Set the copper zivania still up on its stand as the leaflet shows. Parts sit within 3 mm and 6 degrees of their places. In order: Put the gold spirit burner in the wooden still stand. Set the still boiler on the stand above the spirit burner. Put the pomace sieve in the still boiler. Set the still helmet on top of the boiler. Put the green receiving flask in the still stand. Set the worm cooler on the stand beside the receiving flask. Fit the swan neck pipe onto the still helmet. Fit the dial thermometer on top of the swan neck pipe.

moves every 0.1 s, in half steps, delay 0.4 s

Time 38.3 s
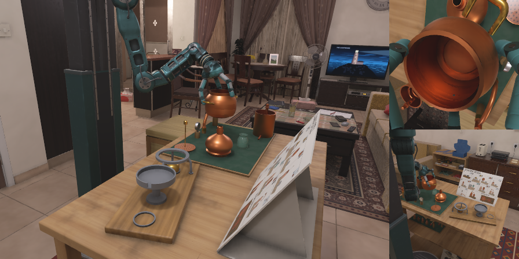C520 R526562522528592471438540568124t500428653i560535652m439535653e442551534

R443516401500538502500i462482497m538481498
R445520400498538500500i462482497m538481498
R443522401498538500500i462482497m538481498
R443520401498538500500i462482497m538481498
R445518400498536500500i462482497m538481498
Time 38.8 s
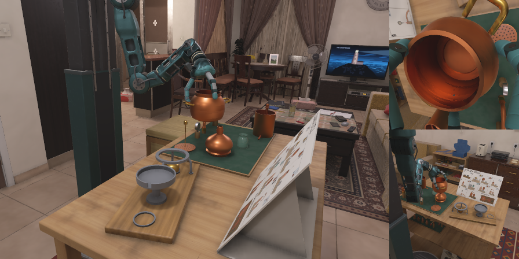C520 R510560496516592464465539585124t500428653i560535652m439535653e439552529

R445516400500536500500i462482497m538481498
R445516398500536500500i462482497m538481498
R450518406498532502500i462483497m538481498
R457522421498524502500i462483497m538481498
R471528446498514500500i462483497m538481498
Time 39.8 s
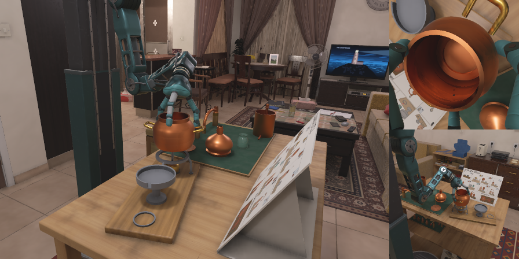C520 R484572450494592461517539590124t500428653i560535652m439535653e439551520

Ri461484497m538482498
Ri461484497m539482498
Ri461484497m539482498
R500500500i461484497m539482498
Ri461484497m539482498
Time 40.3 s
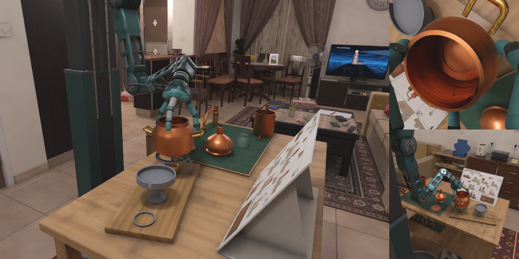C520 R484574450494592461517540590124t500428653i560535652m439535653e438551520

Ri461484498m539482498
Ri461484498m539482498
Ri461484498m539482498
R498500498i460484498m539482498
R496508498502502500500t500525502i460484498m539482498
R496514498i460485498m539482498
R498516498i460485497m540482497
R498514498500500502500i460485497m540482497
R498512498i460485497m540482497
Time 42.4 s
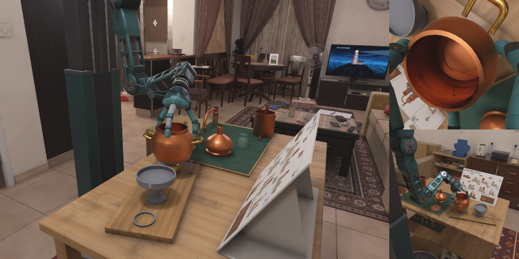C520 R484580450493592462518539590125t500427653i560535653m439535653e437551521

R498504498t500499500i502501500m498501500
Rt500496500i505503500m495503500
Rt500494500i506504500m494504500
Rt500496500
Rt500499500
Rt500502500
hold
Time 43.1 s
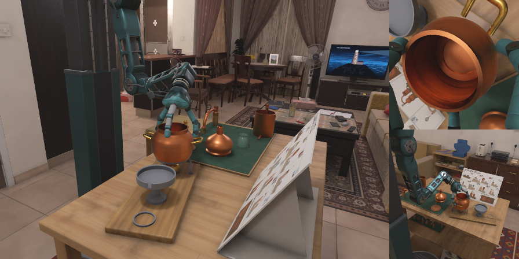C520 R483580451493592462518539590137t500422652i565538652m434538652e436552521

Rm501500500
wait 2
R500488502t500506500i495497500m505497500
R503474510t500512500i490494500m510494500
R503464514500500498500t500511500i489494500m511494500
R501458516t500499501i490494500m510494500
R502452518t500492500i489494500m511494500
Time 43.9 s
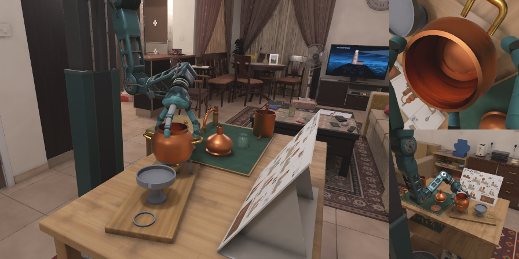C520 R484579451493592462518539590140t500422652i568539652m432539652e437551521

R504454522502496498500t500492500i489494500m511494500
R505466538503488494500i489494500m511494500
R505480554507482489500i489494500m511494500
R501494562511478483500i489494500m511494500
R502506566514474481500i490494500m510494500
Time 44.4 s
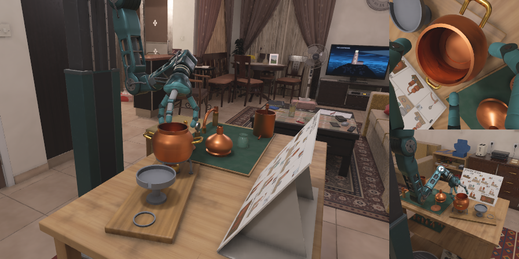C520 R484568456494592461518539590115t500424653i553530652m447530652e438551521

R503510576513472485500i490494500m510494500
R506508588509470491500i490494500m510494500
R506506596504468498500i490494500m510494500
R507506598498470504500i490494500m510494500
R508510592491474511500t500509501i498499499m502499499
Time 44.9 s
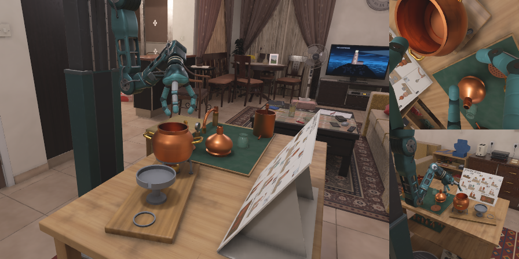C520 R486564473513594470504530595093t500422652i537522652m463521652e430553526

R507512584485478517500t500525501i490494496m510494496
R508522568483480516500t500515500i497498500m503498500
R510532549487484511500t500512499i498499501m502499501
R508536521495490507500t500509499i500500502m500500502
R506532497498494504500t500512500
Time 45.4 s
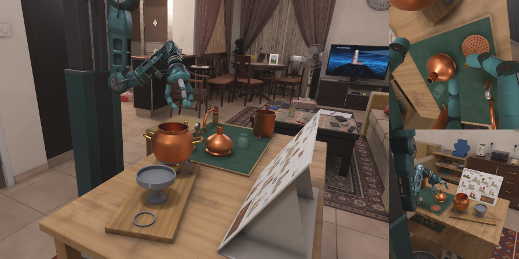C520 R488566501516594470476533591067t500432653i525514651m475514651e417552529

R503520490t500512500
Rt500512500
Rt500512500
Rt500512500
Rt500513500
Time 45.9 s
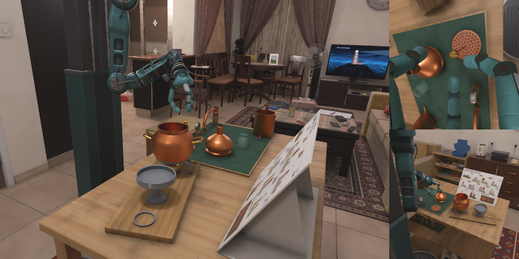C520 R490573507513593465466538586048t500452653i522512652m479512652e415552527

Rt500512500
R499504492t500508497i488493495m512493495
R501504492t500502500i499500500m501500500
Rt500503499i498499499m502499499
Rt500510498i493496497m507496497
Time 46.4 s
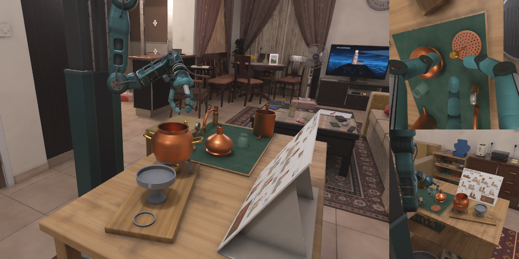C520 R490573507514593465466538586035t500471653i521512652m479512652e415552527

Rt500499500i503502501m497502501
Rt500498501i505503502m495503502
R499510492
R501522488
R503534484
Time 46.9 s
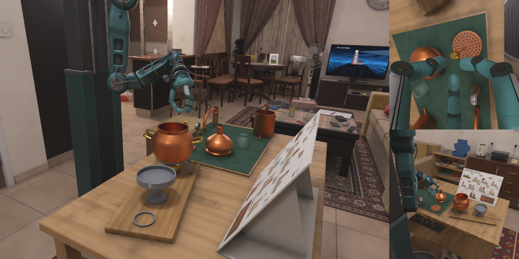C520 R491573507514593465466538586018t500480651i514508650m486508650e415552528

R504544482
R506542481
R505532484
R501520488
hold
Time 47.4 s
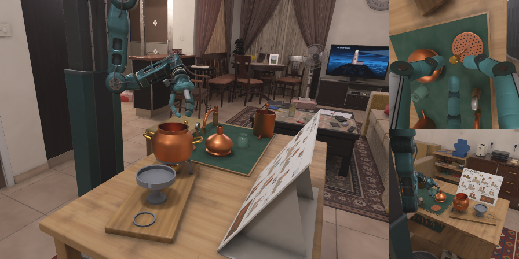C520 R491579505513593465466537586032t500475652i521512652m479512652e413552528

hold
R500502496
hold
Rt500505500i496498500m504498500
hold
Ri496498500m504498500
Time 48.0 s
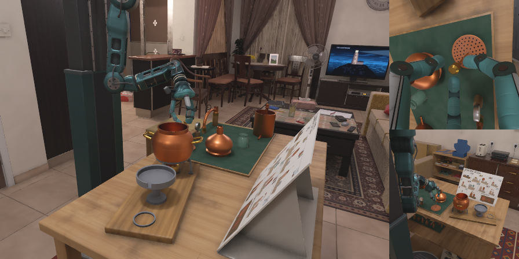C520 R492583503514593465466538586032t500475652i521512652m479512652e412552528

Rt500505500i496498500m504498500
Ri496498500m504498500
Rt500505500i496498500m504498500
Rt500505500i496497500m504497500
Rt500505500i496497500m504497500
Rt500501500i499499500m501500500
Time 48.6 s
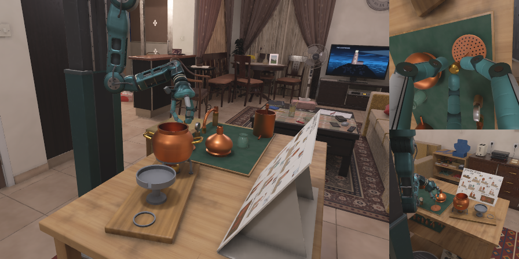C520 R492583503514593465466538586019t500483652i516509652m484509652e412552528

Rt500506497i492496496m508496496
Rt500511494i485492491m515492491
Rt500515491i481489487m519489487
hold
hold
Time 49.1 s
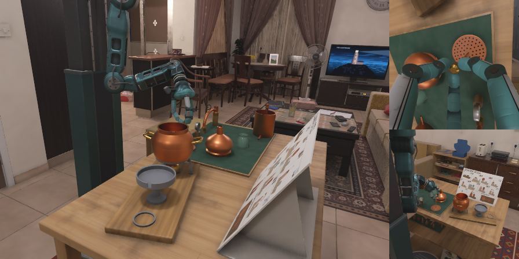C520 R492583503514593465466538586013t500485653i513508653m487508653e412552528

Rm518490489
hold
hold
R499486494
R499468494
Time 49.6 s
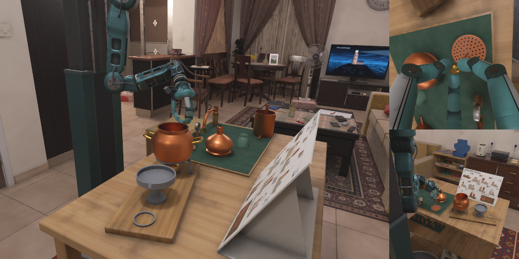C520 R492583503514593465466537586011t500487652i512507652m488507652e412552528

R501452492500502500500
R503440488
R508426471498506500500
R512418455498510498500
R515414442496512498500
R515412436494512501500
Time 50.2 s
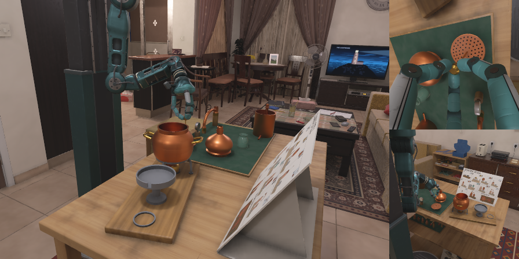C520 R492575503513593465467538586011t500487651i512507652m488507652e416552529

R514412431494514501500
R512414427494514499500
R507420423494512499500
R503426417494512501500
R496438408494514501500
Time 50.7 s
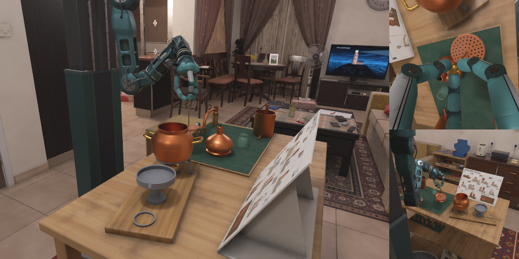C520 R495554492511591461474540588011t500487651i512507652m488507652e432552529

R485452401494514499500
R465470401494512499500
R450488408494512501500
R442514433496510500500
R446532459496508498500
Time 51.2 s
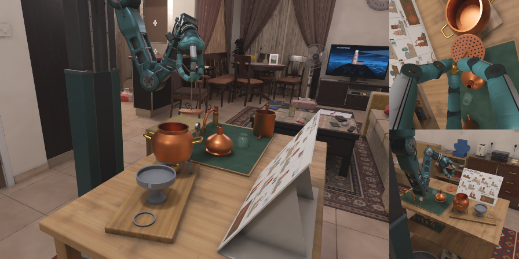C520 R497533471507589456485545588011t500487651i512507652m488507652e455546519

R466540481
R487536493
R498522496
hold
hold
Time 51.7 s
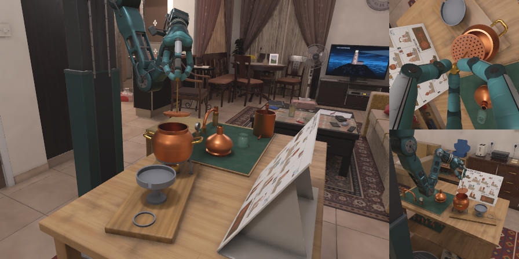C520 R484533451503588452495548587011t500487651i512507652m488507652e449547511

hold
hold
hold
hold
R498504498
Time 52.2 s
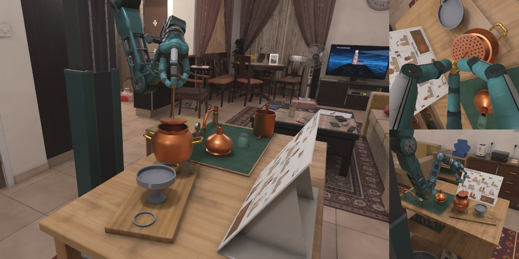C520 R483536451503587451495549587011t500487651i512507652m488507652e446548513

hold
R498502496
hold
Rt500513493
R500508496
R500518496502500502500
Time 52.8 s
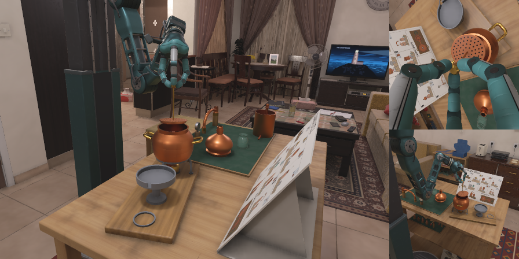C520 R483536451503587451495549587011t500487651i512507652m488507652e446548513

R500524496
R498524496
R498518498
R498512502
R499510506
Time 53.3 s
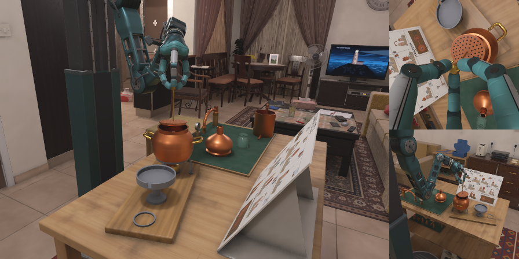C520 R483539451502588452495548588011t500487651i512507652m488507652e445549514

R499510506
R498512502
R500520498
R499532494
R499544490
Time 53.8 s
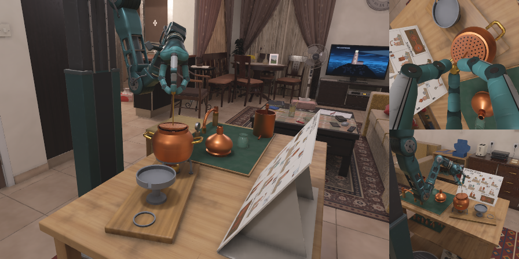C520 R483542453502588452495548587011t500487651i512507652m488507652e442550517

R499556488
R499566488
R497562490
R497550492
R499532494
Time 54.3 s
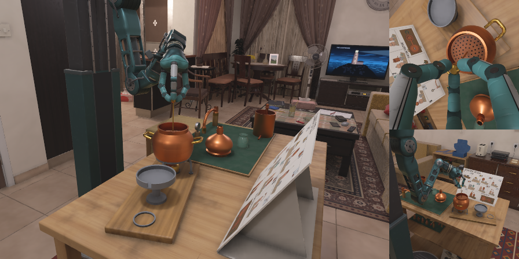C520 R483550452502588452495548588011t500487651i512507652m488507652e438551519

R499514494
hold
R498502496
hold
R498506498502500500500
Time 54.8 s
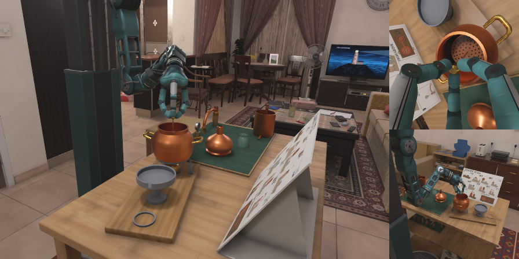C520 R483562451502588452495548588011t500487651i512507652m488507652e432552524

R500512498
R500516496502500502500
R500514498
R498510500
R499506506
R497504506502500500500
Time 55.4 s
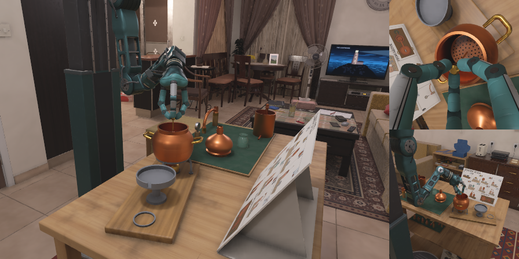C520 R483563451502588453495548588011t500487651i512507652m488507652e432552524

R498502504504500500500
R500504496508500499500t500512494m518490488
R501506486512500501500
R498510480514500501500
R500508480514500501500
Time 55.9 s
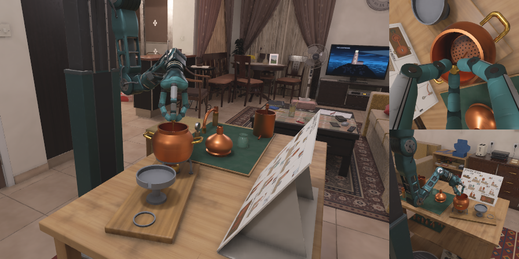C520 R483565453502589454495546588011t500487651i512507652m488507652e431552525

R500508482512500501500
R499508486508500501500
R499506490
R499504494502500500500
hold
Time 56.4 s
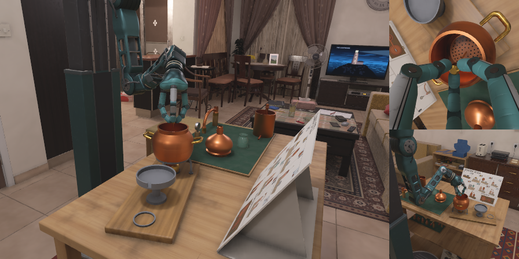C520 R483566450502593462495538592011t500487652i512507652m488507652e435552521

hold
Rt500506497i490494495m510495495
Rt500499500i499500500m501500500
Ri501500500m499500500
Rt500499500i501501500m499501500
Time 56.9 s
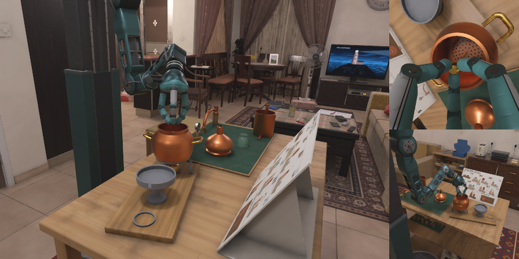C520 R483566449501594466495534594014t500485652i513508653m487508652e436551519

Rt500498499i502501499m499501499
Rt500498500m498501500
R498504496t500494500i505503500m495503500
hold
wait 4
R500490502t500494500i505503500m494503500
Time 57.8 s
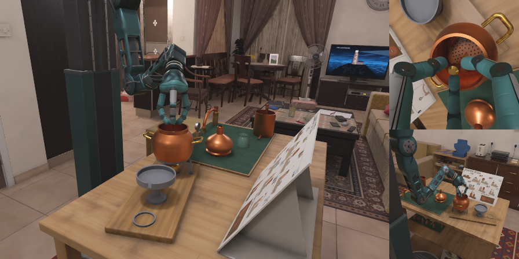C520 R483566449501594466495534594025t500479652i518510652m482510652e436551519

R499474508t500491500i507504500m493504500
R499460512
R499458516502498500500
R513474529502490498500
R526494544501482494500
R535516551503474490500
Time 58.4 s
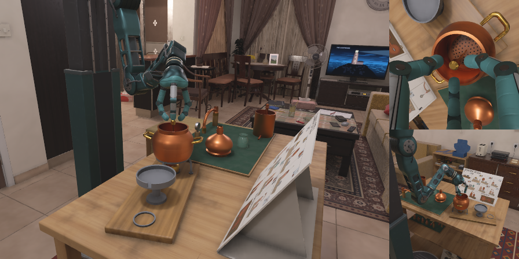C520 R483562450502594466495534594039t500472652i524514652m476514652e437551518

R541528555505468486500
R547532558507466485500
R554528564507466487500
R558520569503464494500
R563514575500462498500
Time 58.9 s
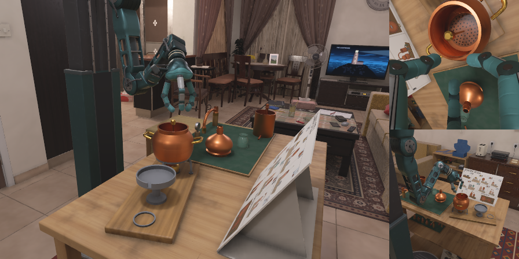C520 R490559461512594468483534592043t500469652i526515652m474515652e436552521

R563516577496464502500
R561524577492464503500
R558532571486466503500
R554540564484470503500
R546546546486474503500
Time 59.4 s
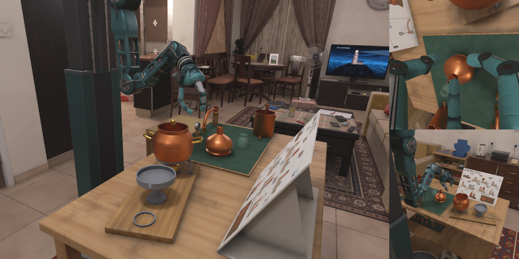C520 R507565483527593477452534581043t500469652i526515652m474515652e429553527

R537552529490478501500
R525546508
R514534495498494500500
R505518492500498500500
R501508494
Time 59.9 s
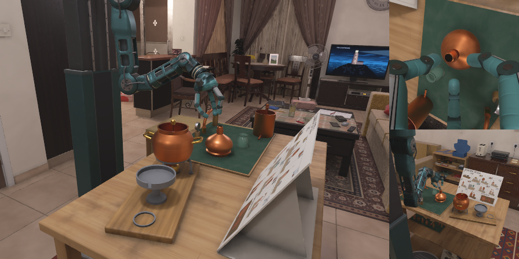C520 R520574498530591473433541562043t500469652i526515652m474515652e428553529

hold
hold
R503514492
R509528485
R513540483
R513544483
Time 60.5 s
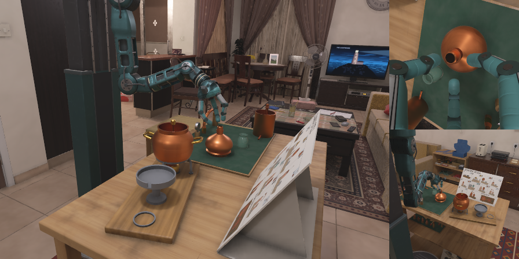C520 R523580499532591472431542559044t500469652i526515652m474515652e428553529

R511536487
R507524489
R503512492500500498500
hold
hold
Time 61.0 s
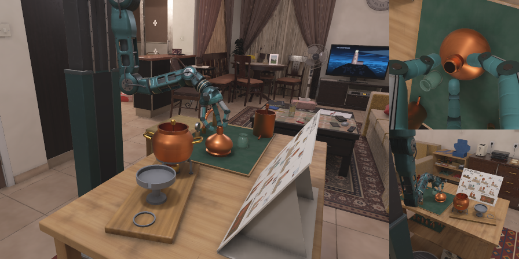C520 R526588496531591473431542559044t500469652i526515652m474515652e429553528

hold
Rt500504500i496498500m504498500
hold
Ri496498500
Rt500504500i496497500m504498500
Ri495497500m504498501
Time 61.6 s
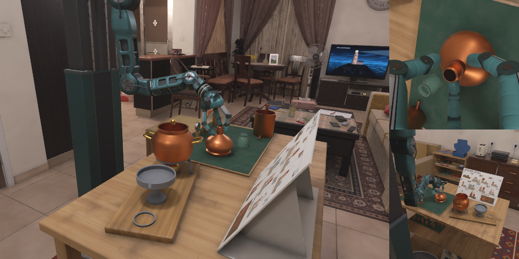C520 R527590495532590472432543559044t500469652i526515652m474515652e430553528

Rt500504501i495497500
Rt500504501i495497500m505497500
Rt500504500i494497499m506496499
Rt500506500i494496499m507496499
Rt500501499i494496499m506496499
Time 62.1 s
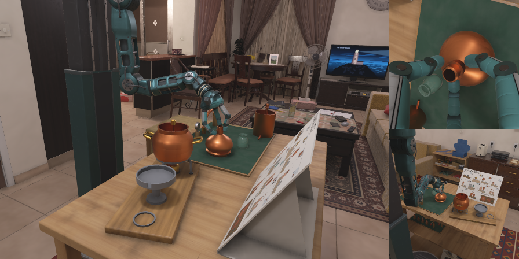C520 R527589496532590472432543559033t500475652i522513653m479512653e430553528

Rt500502499i498499499m503498499
Rt500508496i490494495m510494495
Rt500515494i483490491m517490490
Rt500519491i478487487m522487486
hold
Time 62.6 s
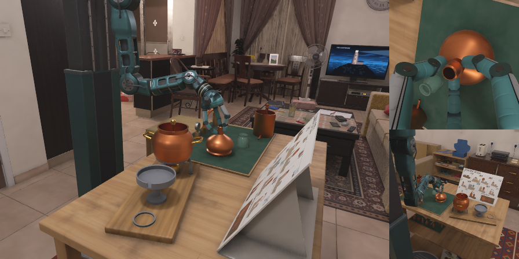C520 R527589496533590472432543559026t500478653i519511654m482510654e430553528

Rt500517492
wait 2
R495492494
R495474494
R497450492
R495434490500504500500
R482422479498514498500
R469414467498520498500
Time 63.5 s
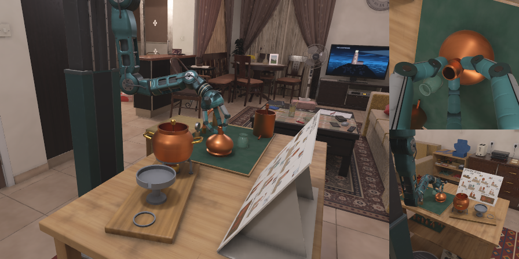C520 R527588496532591472431542559022t500480652i517510652m484509653e430553528

R458412454498526498500
R453412448496528498500
R449416446496528498500
R449418442496530498500
R444422439496530498500
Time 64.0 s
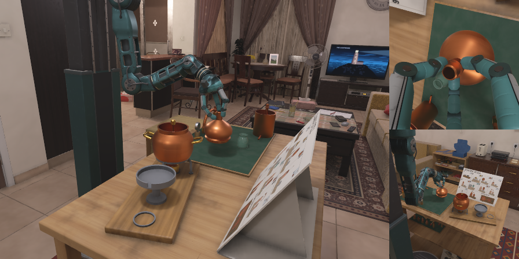C520 R524570492531590469437544564022t500480652i517510652m484509653e433552528

R442426437496530498500
R440432435496528498500
R438436431494528499500
R433446426494530501500
R429458424494530501500
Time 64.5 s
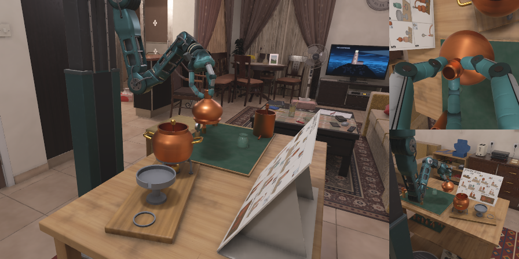C520 R508546476523588458459548578022t500480652i517510652m484509652e443551523

R429478424496526500500
R436500429496522500500
R458532454496514500500
R482556479498506500500
R495556494498502500500
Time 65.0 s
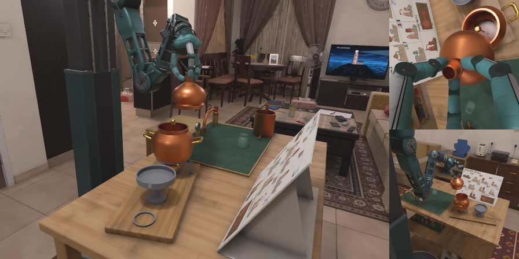C520 R491531458511585449481552583022t500480652i517510652m484509652e449548514

R500542498
R500522498
R500510498
hold
hold
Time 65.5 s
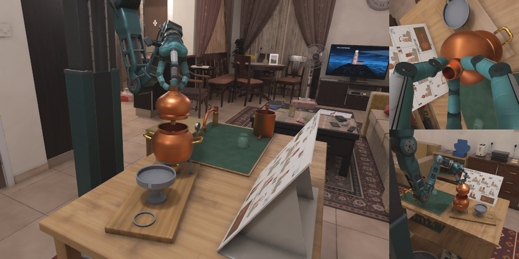C520 R483540450507584447489554584022t500480652i517510652m484509652e439551518

R498510498
R498518498498500500500
R498520498i480487488m520487488
R498516498i480487488m520487488
R498510500i480487488m520487488
